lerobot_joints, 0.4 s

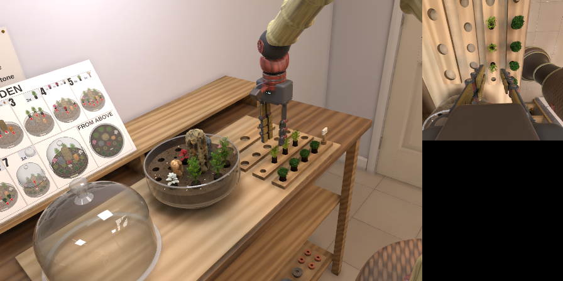R joints 48 19 29 82 0 50 62, 440 -456 112, 0 0 -100, -94 35 0, 38. Torso joints 247. Camera 223 422 644, 38 -77 -51, -92 -39 -9
{"j1.pos": 48.2, "j2.pos": 18.9, "j3.pos": 29.2, "j4.pos": 82.1, "j5.pos": 0.3, "j6.pos": 49.7, "j7.pos": 62.1, "grip.pos": 29, "t1.pos": 246.8}

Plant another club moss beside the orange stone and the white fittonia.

{"j1.pos": 48.2, "j2.pos": 20.9, "j3.pos": 30.7, "j4.pos": 81.9, "j5.pos": 0.3, "j6.pos": 46.5, "j7.pos": 62.1, "grip.pos": 29, "t1.pos": 246.8}
